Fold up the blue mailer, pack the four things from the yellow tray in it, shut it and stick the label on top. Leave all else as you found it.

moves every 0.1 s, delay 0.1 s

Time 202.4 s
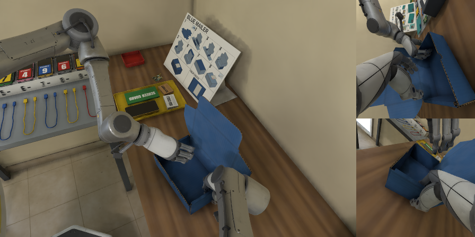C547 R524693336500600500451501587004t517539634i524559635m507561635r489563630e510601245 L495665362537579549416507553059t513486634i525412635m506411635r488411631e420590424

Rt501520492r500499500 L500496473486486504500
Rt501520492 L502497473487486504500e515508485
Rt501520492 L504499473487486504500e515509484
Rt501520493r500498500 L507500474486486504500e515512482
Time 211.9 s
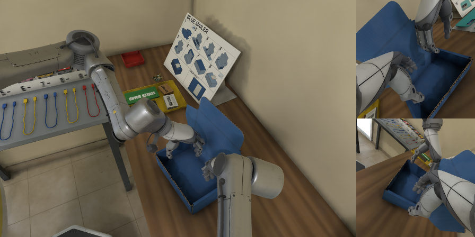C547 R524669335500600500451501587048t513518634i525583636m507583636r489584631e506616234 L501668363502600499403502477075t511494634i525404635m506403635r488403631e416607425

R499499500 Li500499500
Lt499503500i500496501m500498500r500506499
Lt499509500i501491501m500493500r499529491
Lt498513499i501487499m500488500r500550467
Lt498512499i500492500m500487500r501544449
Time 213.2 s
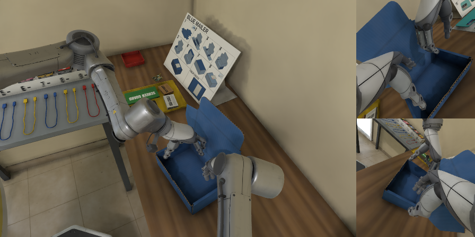C547 R524669335500600500451501587053t512512635i523592637m505571630r489576628e506616234 L501668363502600499403502477104t509510633i525389635m507388635r489457571e416607425

Rt497478498i494520498m501476457r500468451
Ri495511498m502491468r502483455
Rm501497487r501497476
Ri499501499m500499493r500500491
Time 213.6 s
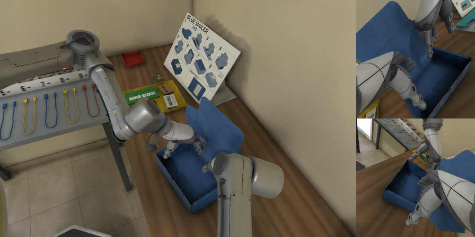C547 R524669335500600500451501587072t509491633i517610635m507547584r489543574e506616234 L501668363502600499403502477104t509510633i525389635m507388635r489457571e416607425

Rr500500497
R500498498500503502500m500500497 L499505500t501495501i500502500m500503500
R503497493500510506500 L498517499t501492501i500505500m500506500
R506496488500515509500 L498529499t502489501i500507500m500509500
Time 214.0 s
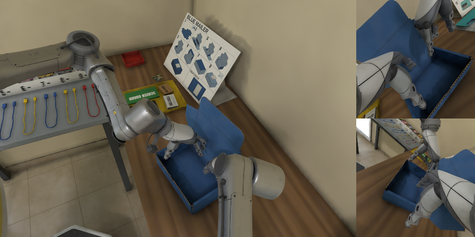C547 R525668334497600500456499590071t509490633i516607636m507547581r489543572e506616233 L501671363502600499403502477097t509505634i525394637m506391635r489457571e416609424

R507496486500516510500 L499537499t502490500i501505499m500510500
R507496486501516510500 L500539500t501496500m500510500e499525492
R507496486501516510500 L499537501t500498500i500504499m500505500e499522492
R506496486500516510500 L499530500t500498500i500502500m500503500
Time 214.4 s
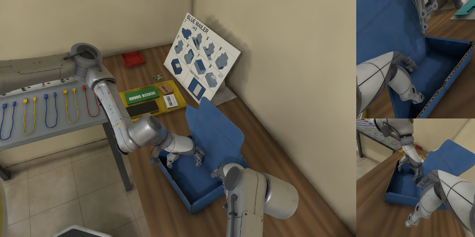C547 R528667328482598503479493598071t509490633i516607636m507547581r489543571e504616225 L501687362502600499403501477080t511497634i526400636m506402635r489457571e415619422

R506496486500516510500 L499522500i500503500
R506495486500517510500 L500516501t500494500m500504500r500499499
R506496486500517510500 L499514500t500501500i500499500m500501500r500499500
R507497486501516510500 L498516501t500498500i500501500
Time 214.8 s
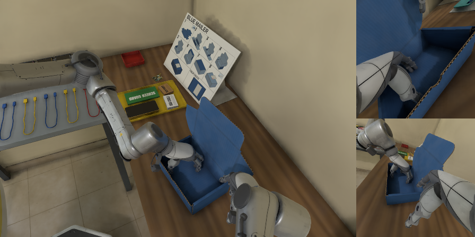C547 R530665322469595509505492600071t509490633i516607636m507547581r489543571e502615218 L502693362502600499403502477078t511497634i526403636m506404635r489456571e415623420

R508498486501516510500 Lt500490500i500503500m501504500r500500499
R508498486500516510500 L497516501t501480500i499508500m501508500r500500497
R507498486500516510500 Lt501476499i499510500m501510499
R507497487500516511500 Lt501480500i499508500m500507500r500500497
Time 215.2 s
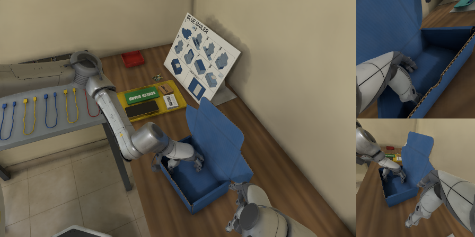C547 R532664317459589519529494595071t509490633i516607636m507547581r489543571e499614211 L502693362502600499403501478076t511497633i526403636m507408634r489456569e415623420

R507497488501516511500 L497516501500499500500t501484500i500507500m500502500r500500497
R508498492502516510500 Lt501488501i500507501m500496501r500500497
R510499496503516510500 Lt501490501i500505501m500494501r500500497
R512500503504515511500 Lt501492500m500494501r500499497
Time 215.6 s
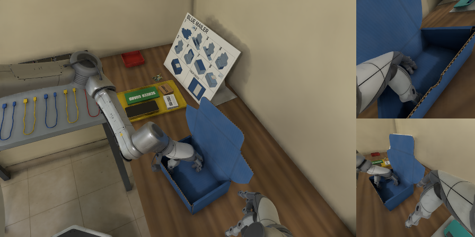C547 R536662313451581532552498586071t509490633i516607636m507547581r489543571e496614205 L502693362502600499403501477074t511497633i526402635m507411634r489456565e415623420

R514501511506514511500 Lt501493501i500503500m500494501
R514501517508514511500 Lt501494501r500499500
R512502520509514511500e501511509 Lm500495501r500500502
R506502522509511510500 Lt501495500i500502500r500501503
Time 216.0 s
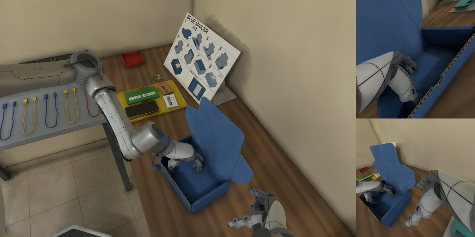C547 R541662320447568550568499573071t509490633i516607636m507547581r489543571e496618208 L502693362502600499403501477076t511498633i526403635m507410634r489455564e415623420

R496502524509506509500 Lr500501503
R490501522507503506500 Lr500501503
R493501512503501503500i500505498 Lm500495501
Ri500506498 Lr500500502
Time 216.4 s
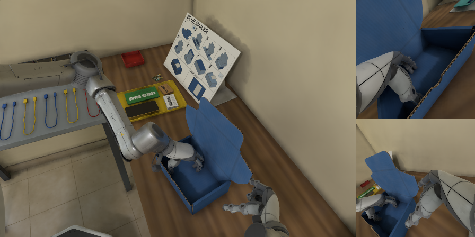C547 R539662328444558559572499569071t509490633i516608636m507547581r489543571e496623211 L502693362501600499403501477076t511497633i526402635m507409634r489456568e415623420

R500500500i500507498
Lt500496500
Ri500503499 Lr500500501
hold
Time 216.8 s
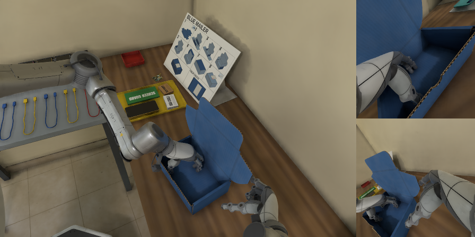C547 R539662328444558559572499569074t509490633i516613634m507547581r489543571e496623211 L502693362501600499403501477076t511497633i526402635m507409634r489456569e415623420

R501501502i500499500
Ri500499500 Li500502500
R501501501
hold
Ri500505499 Li500502501
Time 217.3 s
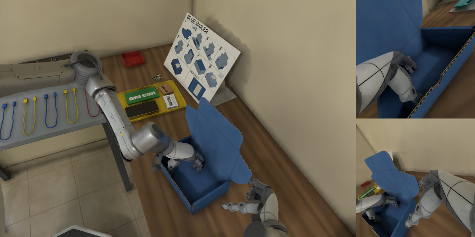C547 R539662328444558559572499569071t509490633i516608636m507547581r489543571e496623212 L502693362501600499403501477076t511497633i526402635m507409634r489456570e415623420

Ri500506498
R492500496i500504499
R482500489
R475500487500502500500
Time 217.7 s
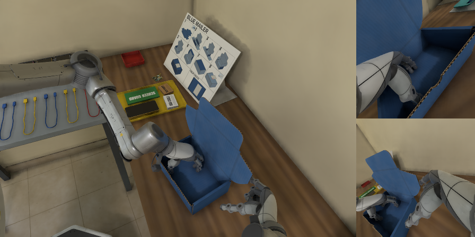C547 R536662326444558559572499569074t509490633i516614634m507547581r489543571e495622208 L502693362502600499403501477076t511497633i526402635m507408634r489456570e415623420

R473500490500504500500i500498501
R473500498500506500500e495482480
R473501505500508500500e497484486
R474500513501508501500i501496502e495503494
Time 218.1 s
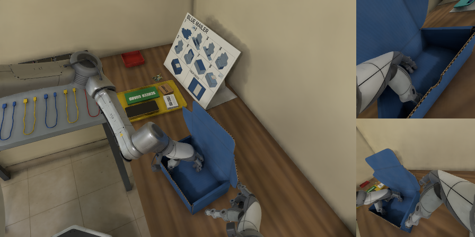C547 R526663324450559564578499562075t509490633i515615633m507547581r489543571e492616199 L502693362502600499403501477076t511497633i526402635m507408634r489456570e415623420

R475500521501508501500i501495502e488533500
R478501526501510500500i501495502e481559510
R482501529501513500500i501497501e476569518
R488501531501514500500e476567528
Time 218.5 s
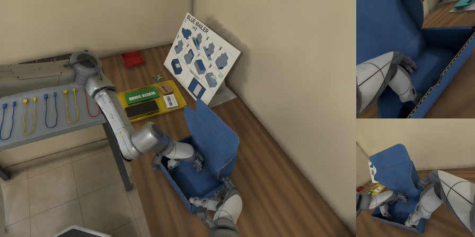C547 R518662332458558570585499552073t509490633i516611635m507547581r489543571e487628200 L502693362502600499403501477076t511497633i526402635m507408634r489456570e415623420

R492501533501515500500e479559537
R497500534500515501500i502499501e483550543
R501500533500514501500e485542546
R505501528500511500500i502500500e491529540
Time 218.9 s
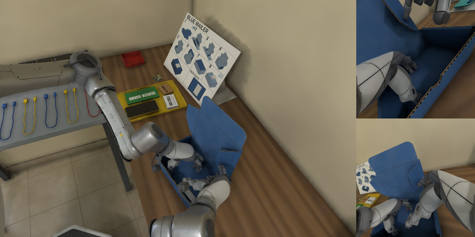C547 R516662346475558578595500531072t509490633i516609635m507547581r489543571e477656218 L502693362502600499403501477076t511497633i526402635m507408634r489456570e415623420

R507502522500507500500i501502500e496516529
R501502504500501500500i501505499e499503505
R492501485500495500500i500506498e500492479
R486501474500491500500i500505498e500484465
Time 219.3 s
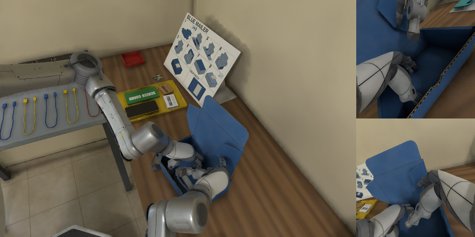C547 R516662349478558578596499528072t509490633i518610635m507547581r489543571e476659220 L502693362502600498403501477076t511497633i526402635m507408634r489456570e415623420

R485500473500491500500e501480463
R489500482500493500500i500504498e501485474
R496500493i500505498e501493489
Ri499506498e501497498
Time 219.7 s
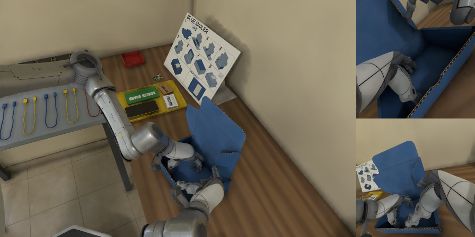C547 R511662341471558576593499537072t509490633i517610635m507547581r489543571e476653210 L502693362502600499403501477076t511497633i526402635m507408634r489456570e415623420

R501501501
Ri499506498
Ri500503499
R500500500t500504501i500499500 Lt500497501m500496501r500500501
R498497497496496498500t501507501i500494502 Lt500500501i500499501m500493501
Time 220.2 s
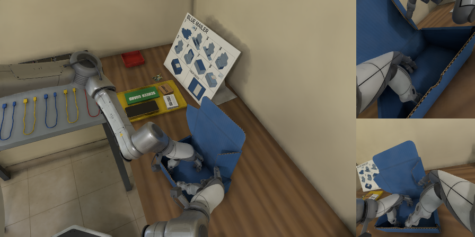C547 R511662340470558576593499537075t509490633i516615633m507547581r489543571e476653210 L502693362502600499403501477076t511497633i526402635m507408634r489456570e415623420

R495494494491491495500t501510501i500490502 Lt499506501i500492501m500486501
R493492492487488493500t502510500i501488502 Lt498511500i500489501m500482501r500500501
R492492491486488493500t501508500i500488501 Lt498513499i500484498m500484500
R494493492486488492500t500503500i500495500 Lt498515497i500487497
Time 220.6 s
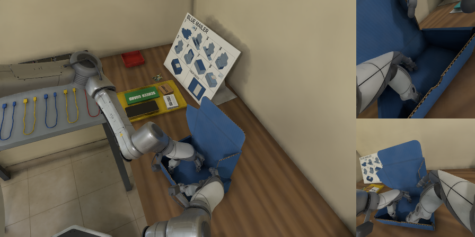C547 R508660337467569564588498548057t511502634i516603636m507547581r489543571e485639206 L503693362501600498403501477089t510499635i526395637m507394635r489456571e415623419

R494494495487488492500t501502500i500496500 L494515500t498515496i500495499m501491501
R495497501487489491500t500503500i500499500 L495503501t499510497m501491502
R497501507487489490500t501513500i501490501m500500498r500501498 L496487501t499508497m501491502e501489505
R500505513487491489500t500501500i500499500m500501500r500501500 L498469502m500492500e503477508
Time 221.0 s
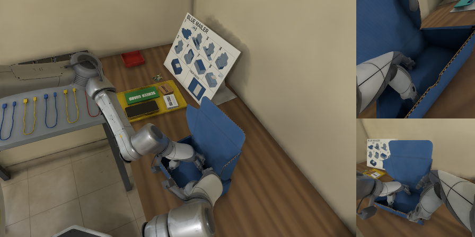C547 R506660335468584544578498562050t511506634i516598636m507547580r489543571e494627209 L502693362503600500403502477104t509511633i526388635m507387636r489456571e415623420

R501506516487492488500t500506500i500493500m500500499r500500499 L498454501t500499500m500500499e504469509
R501507518487492487500t499494499i499504499m500500501r500500501 L497450501t501496502m500503500e503468509
R501509519487493487500 L497452501t501495502m500504500e503468508
R501511520488493487500t499495500r500500501 L492461513495501500500
